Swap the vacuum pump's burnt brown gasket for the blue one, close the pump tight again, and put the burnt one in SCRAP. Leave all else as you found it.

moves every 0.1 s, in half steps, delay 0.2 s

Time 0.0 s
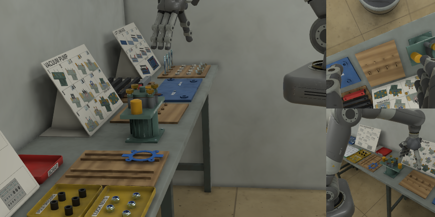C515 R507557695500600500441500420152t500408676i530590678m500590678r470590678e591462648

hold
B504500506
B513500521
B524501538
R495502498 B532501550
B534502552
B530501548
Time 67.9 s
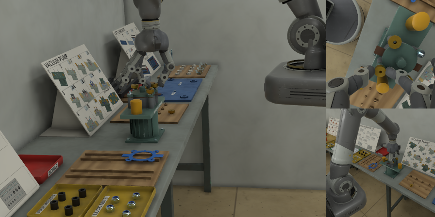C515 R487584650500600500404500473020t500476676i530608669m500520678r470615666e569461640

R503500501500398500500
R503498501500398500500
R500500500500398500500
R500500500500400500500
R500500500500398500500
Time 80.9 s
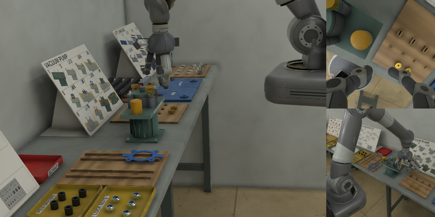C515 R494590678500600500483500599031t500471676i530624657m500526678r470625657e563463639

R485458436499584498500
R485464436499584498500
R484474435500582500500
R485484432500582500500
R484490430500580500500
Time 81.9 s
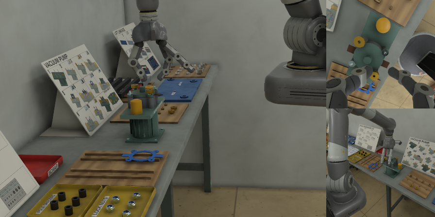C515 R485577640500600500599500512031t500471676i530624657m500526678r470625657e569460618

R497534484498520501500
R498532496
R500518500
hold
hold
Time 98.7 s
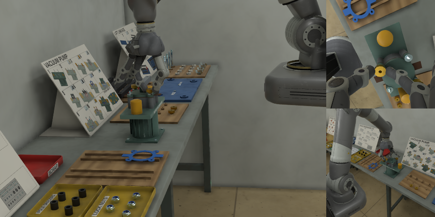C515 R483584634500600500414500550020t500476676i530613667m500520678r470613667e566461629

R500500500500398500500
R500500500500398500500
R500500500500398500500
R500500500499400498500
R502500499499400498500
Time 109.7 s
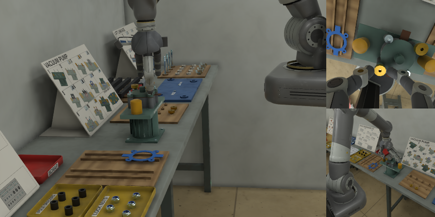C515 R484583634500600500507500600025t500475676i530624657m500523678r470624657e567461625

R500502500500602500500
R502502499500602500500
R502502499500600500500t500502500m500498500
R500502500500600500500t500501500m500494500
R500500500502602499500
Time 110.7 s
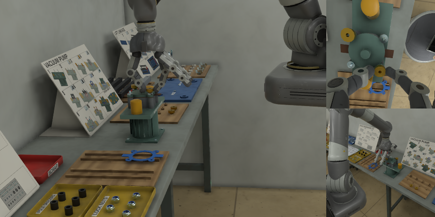C515 R484584634500600500599500486021t500475676i530624658m500519679r470624658e565463615

R500498500500472500500i500492506r500492506
R500498500500428500500i500492506r500492506
R500500500500404500500
R501500502500398500500i500495503r500495503
R501498502500398500500
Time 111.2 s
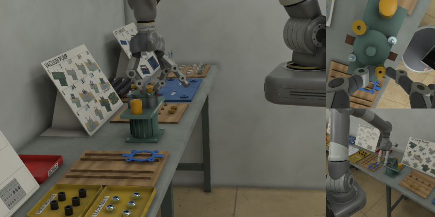C515 R484584634500600500597500523020t500476676i530612667m500520678r470612667e566462616

R500498500500398500500
R500500500500398500500
R500500500500398500500
R500498500500398500500
R500498500499398498500
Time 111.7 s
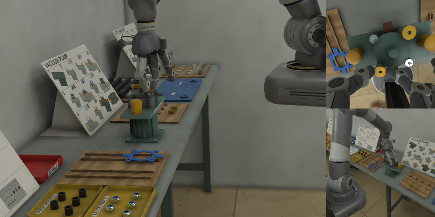C515 R484584634500600500534500594020t500476676i530608669m500520678r470608669e566462622

R500500500499398498500
R500500500500398500500
R500498500498400501500
R500500500500398500500
R500500500500398500500
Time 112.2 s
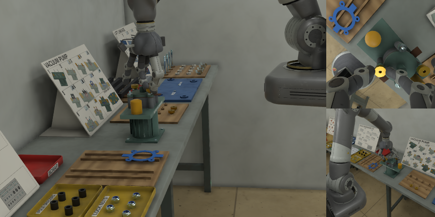C515 R483584633500600500439500580020t500476676i530608669m500520678r470608669e566461627

R500498500500398500500
R500498500500400500500
R500500500500398500500
R500500500500398500500
R500498500500398500500
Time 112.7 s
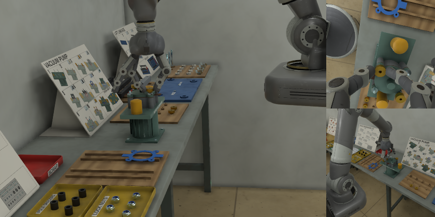C515 R483584633500600500400500493020t500476676i530608669m500520678r470608669e567461632

R502498499499398498500
R502500499500398500500
R500500500500398500500
R500500500500398500500
R500500500500400500500
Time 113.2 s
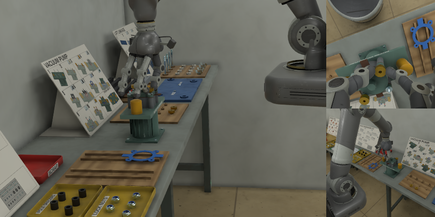C515 R484584633500600500452500412020t500476676i530608669m500520678r470608669e567461637

R502500499500400500500
R502500499500400500500
R501500502500398500500
R501498502500398500500
R500496500500412500500e502500508
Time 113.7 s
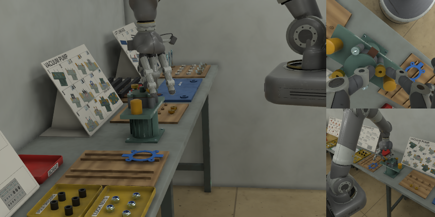C515 R484584633500600500547500412020t500476676i530608669m500520678r470608669e567462642

R500490500500452500500
R500482500500486500500
R500470500
R500466500
R500480500
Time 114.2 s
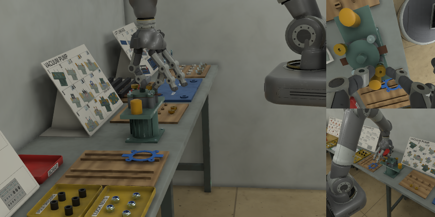C515 R484581633500600500585500447020t500476676i530608669m500520678r470608669e568462644

hold
hold
hold
R487498520500542500500
R470496539500584500500
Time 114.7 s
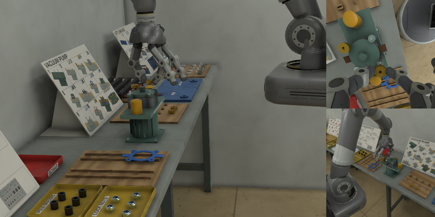C515 R484577633500600500585500447020t500476676i530608669m500520678r470608669e570461643

R463496547500600500500
R463496547500604500500
R462494550500608500500
R461496552500608500500
R461496552502608499500
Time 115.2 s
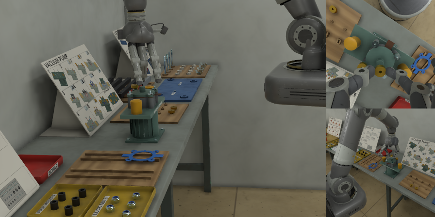C515 R475576644500600500517500402020t500476676i530608669m500520678r470608669e565463644

R465498551502608499500
R466508550501608502500
R470518552501608502500
R474528553501608502500
R478540551501608502500
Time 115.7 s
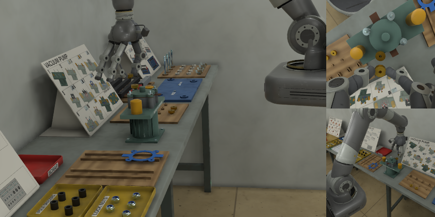C515 R465577659501600500422500437020t500476676i530608669m500520678r470608669e556469644

R483552553501608502500
R488562553500608500500
R490568552500608500500
R489570550501608502500
R490568552501608502500
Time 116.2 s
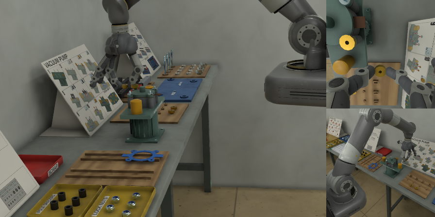C515 R460591673501600500407501537020t500476676i530608669m500520678r470608669e545477645

R491568551501608502500
R492570553503608501500
R491568549503604501500
R492560537501580502500
R497552526501554502500
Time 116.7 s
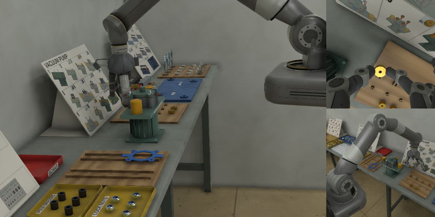C515 R457610688501600500487500599020t500476676i530608669m500520678r470608669e532491645

R500544513502528504500
R501538502501508502500t500503499m500495499
R501520502t500501500m500498500
R500506500t500499500m500501500
Rt500498500m500502500
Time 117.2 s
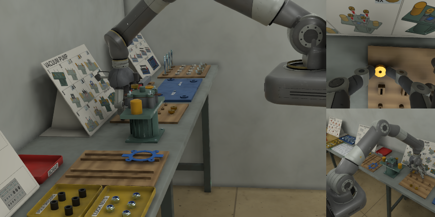C515 R456623692501600500522500597020t500476676i530608669m500520679r470608669e526501646

Rt500496500m500504500
Rt500495500m500505500
Rt500494500i500508495m500507500r500508495
Rt500494500i500512492r500512492
Rt500498500i500512491m500505500r500512491
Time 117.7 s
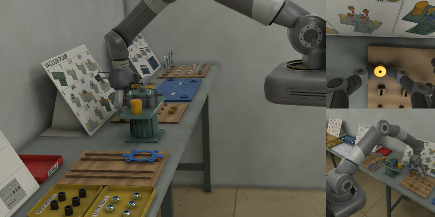C515 R456623692500600500522500598027t500473676i530608669m500523678r470608669e526501646

Rt500501500i500509493m500504500r500509493
Ri500506495r500506495
hold
hold
R502476499500504500500i500501499m500501500r500501499
R505448491500512500500m500500501
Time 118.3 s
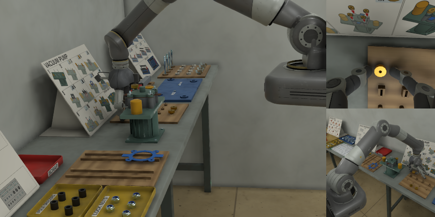C515 R456623692500600500522500598034t500471676i530624658m500528678r470624658e526501646

R511426468500542500500m500498500
R518414442500574500500
R522408427500592500500
R524404422500598500500
R523406424499598498500m500499500
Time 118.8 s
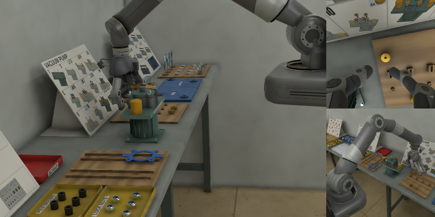C515 R458608686500600500552500586033t500471676i530623658m500528678r470625657e531491637

R523408424498596496500e539464416
R529422419498594496500e544470416
R534438414499588498500
R531470431501566497500
R523504455501540497500
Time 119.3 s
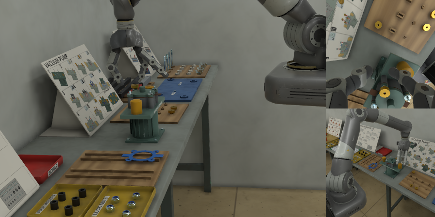C515 R466583664499600500600501509032t500471676i530623658m500527678r470625657e543478614

R509528478498518496500
R503534492499506498500
R500524500
hold
hold
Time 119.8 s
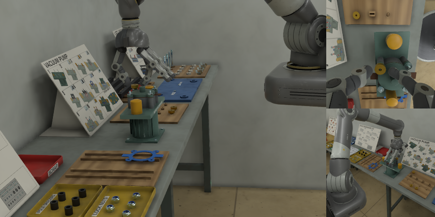C515 R471584653500600500596500473032t500471676i530623658m500527678r470625657e548477604

hold
Rt500505500m500495500
hold
Rt500505500m500495500
Rt500502500m500495500
Rt500500499m500495500
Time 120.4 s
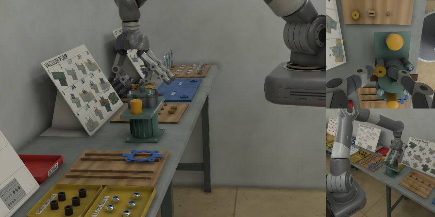C515 R471585653500600500596500473026t500474676i530623658m500523678r470625657e547477604

Rt500503499i500501499m500498499r500499501
Rt500505499i500498502m500496498r500495505
Rt500505499i500496504r500493506
R501498502500478500500t500505499i500495504m500495499
R501498502500434500500i500495504r500496503
R501500502500404500500i500496503r500499500
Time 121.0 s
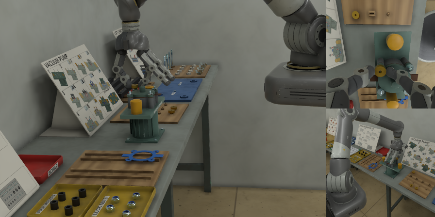C515 R470585653500600500597500476022t500475676i530620661m500521678r470618663e547477604

R501498502499394498500i500495503m500495498r500501499
R502498499499392498500
R500500500500392500500i500496503
R500498500498394501500i500495503m500497499
R500498500498394501500
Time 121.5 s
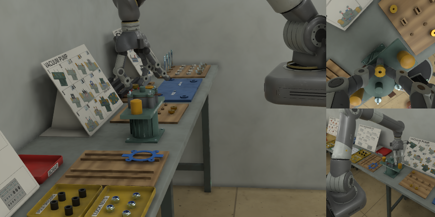C515 R470585654500600500577499564020t500476676i530613666m500520678r470611668e550473614

R500498500500394500500
R501498502500392500500
R501500502500394500500
R501500502500394500500
R501498502500394500500
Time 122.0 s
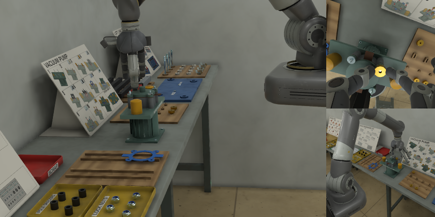C515 R470585654500600500483500599021t500476676i530608669m500520678r470611668e552470624

R500498500500394500500
R500500500500394500500
R500500500499396498500
R500498500499398498500
R500500500500398500500
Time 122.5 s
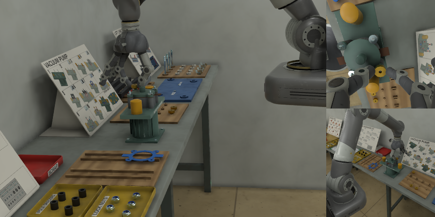C515 R470585653500600500407500536021t500476676i530608669m500520678r470611668e554468631

R500500500500398500500
R500498500500398500500
R500500500500400500500
R500500500500400500500
R500500500499398498500e502500517
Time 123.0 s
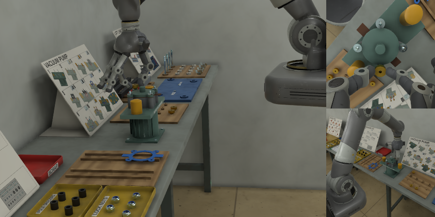C515 R470585653500600500419500441021t500476676i530608669m500520678r470611668e556468638

R500500500499398498500
R500500500500398500500
R500498500500398500500
R502498499500398500500t500503499r500504497
R500500500500398500500t500501500m500498500r500502499
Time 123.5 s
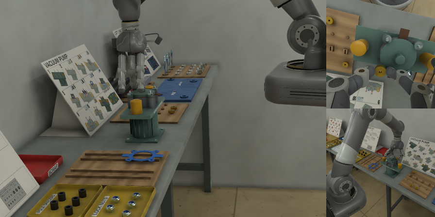C515 R470585653500600500505500400021t500476676i530608669m500520678r470611668e556468644

R500500500500400500500t500499500m500501500r500501500
R500500500500430500500t500498500m500502500
R502500499500472500500
R502500499
hold
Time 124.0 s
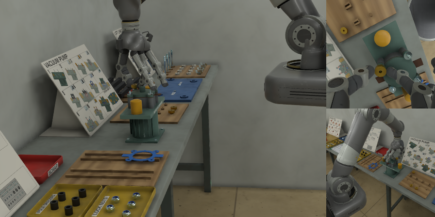C515 R470585653500600500576500435024t500475676i530608669m500522678r470612668e557469650

hold
R500500500500532500500
R500498500500576500500
R500496500500598500500
R500498500500602500500m500501500
R498498501500602500500i500503498r500503498
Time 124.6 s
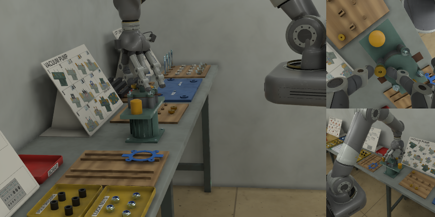C515 R471585653500600500555500417024t500474676i530608669m500522678r470611668e557468649

R498498501500602500500
R500498500500602500500i500507495r500506495
R500498500500602500500i500510493r500508494
R500498500500600500500i500510493m500501500r500508493
R500498500500600500500i500507495r500507494e497500470
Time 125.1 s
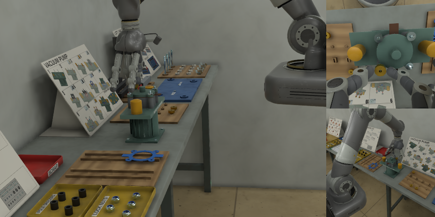C515 R470584653500600500460500408025t500474676i530611667m500523678r470614666e556468643

R500500500500602500500i500505496r500505496
R500500500500602500500i500504497
R501500502500602500500
R501500502500600500500
R501500502500600500500r500500499
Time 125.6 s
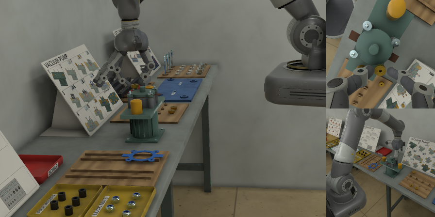C515 R470584653500600500401500483026t500474676i530623658m500524678r470624658e555468635

R501500502500602500500
R501500502500602500500r500501499
R500500500500604500500i500500499
R500500500500606500500
R502500499500606500500i500501499
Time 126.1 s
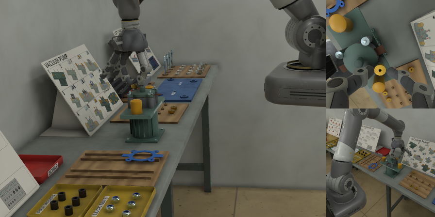C515 R470584654500600500432500574026t500474676i530624657m500524678r470624657e554468629

R502502499502606499500i500503497
R500502500502606499500i500503497
R500502500500606500500i500505496e491510462
R502502499500606500500i500503497
R502502499500606500500
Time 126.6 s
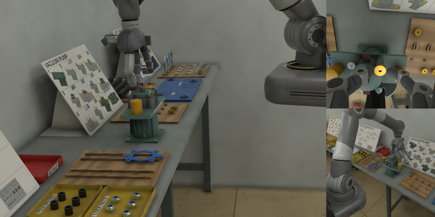C515 R470584654500600500529500596026t500474676i530621661m500524678r470625657e552470621

R500502500503606501500i500504496
R500502500502606499500t500504500i500504496m500497500
R502502499500606500500t500501500m500495500
R501502502500602500500
R500500500500564500500m500495500
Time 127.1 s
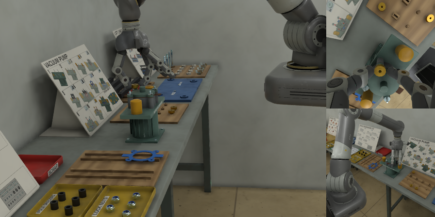C515 R471584653500600500597500523026t500474676i530620661m500523678r470625657e549474611

R499500498500522500500m500499500
Rt500505498i500503497m500496498r500498502
Ri500500499m500495498r500493506
R500500500500494500500i500499501m500494498
R501498502500456500500i500499501r500493506
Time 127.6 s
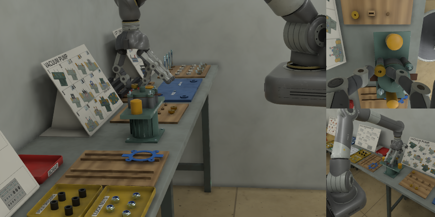C515 R471585653500600500596500473022t500475676i530620661m500520678r470625657e548477605

R501498502500414500500t500504499i500499500r500494505
R501498502500396500500
R500498500500394500500i500499501r500499501
R500498500500394500500i500494504
R501498502500394500500
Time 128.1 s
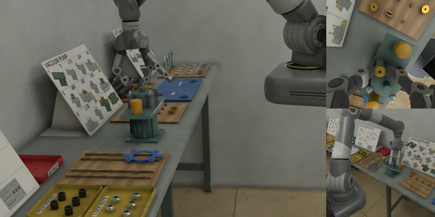C515 R471585654500600500596500527020t500476676i530615665m500519678r470615665e549474611

R501500502498392501500i500499500
R500498500498392501500
R500498500500394500500
R500500500500394500500
R500500500500394500500
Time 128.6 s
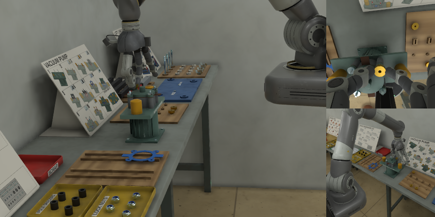C515 R470585654500600500525500597020t500476676i530608670m500519678r470615665e552470622

R500498500500394500500
R500498500500394500500
R500500500500392500500
R500500500499394498500
R500498500499398498500
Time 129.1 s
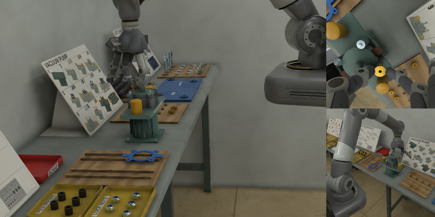C515 R470585654500600501429499570020t500476676i530609670m500519678r470615665e554468630

R500500500500398500500
R502500499500398500500
R502498499500398500500
R500500500499400498500
R502500499499400498500
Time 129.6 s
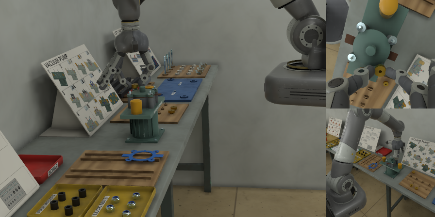C515 R470585653500600501403500477020t500476676i530609670m500520678r470615665e555468637

R502500499500398500500e503500516
R502498499500398500500
R502500499500398500500
R501500502500398500500
R501498502500398500500
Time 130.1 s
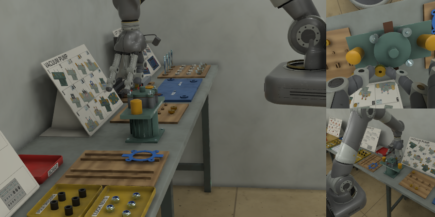C515 R470584653500600500466500406020t500476676i530609670m500520678r470615665e556468643

R500500500500398500500t500502500i500504497m500496499
R503500501500398500500t500501500i500501499m500499500
R503498501500412500500t500499500i500501500m500501500
R500500500500452500500t500498500m500502500
hold
